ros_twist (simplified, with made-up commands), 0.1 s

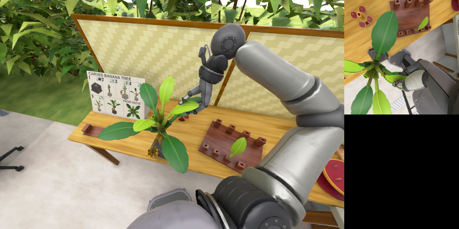R 365 -137 459, 19 79 -59, -41 -48 -78, 3, tips 12 29 106, 17 44 106, 4 46 105, -10 46 102. Base. Camera 122 -24 745, 59 -18 -79, -29 -96 0

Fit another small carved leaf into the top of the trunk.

twist: {linear: {x: 0.019, y: 0.020, z: -0.011}, angular: {x: -0.03, y: 0.05, z: 0.00}}
gripper: {position: 0.000}
thumb: {thumb_x: 0.009, thumb_y: 0.056, thumb_z: -0.025}
index: {index_x: -0.005, index_y: -0.030, index_z: -0.015}
middle: {middle_x: 0.004, middle_y: -0.016, middle_z: -0.006}
ring: {ring_x: 0.000, ring_y: 0.000, ring_z: 0.000}
cmd_vel: {linear: {x: 0.000, y: 0.000}, angular: {z: 0.00}}
